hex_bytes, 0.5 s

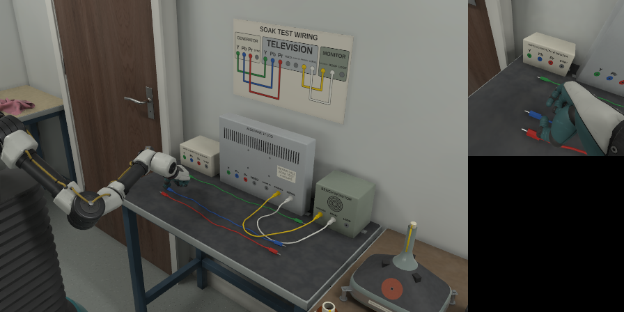R -242 888 1530, -29 91 30, 66 -4 75, 11, tips 17 29 106, 17 65 108, 6 44 74, -10 40 66, -21 39 60. Base. Camera 1703, 0 44 90, 100 0 0

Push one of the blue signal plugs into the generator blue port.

9787FB9F27FE8137E1E47800800800800800800800800800800800800800800800800800800
